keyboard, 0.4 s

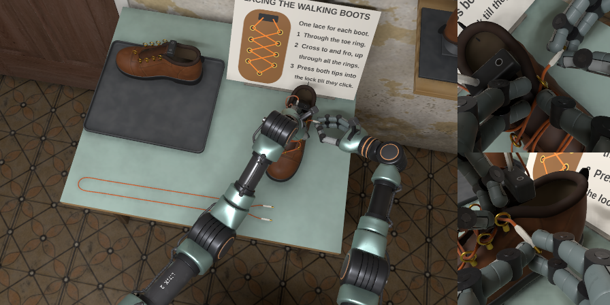R 282 1272 584, -67 43 60, 69 9 71, 0, tips 0 -7 145, 12 7 147, -12 1 145. L 219 1249 583, 37 81 46, 47 26 -84, 4, tips 0 11 145, 12 -10 146, -12 -10 146. Base. Camera 2144, 1 93 36, 100 -1 0

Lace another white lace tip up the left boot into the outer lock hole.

R> d2 r1 s1 i1 L> a2 r3 s1
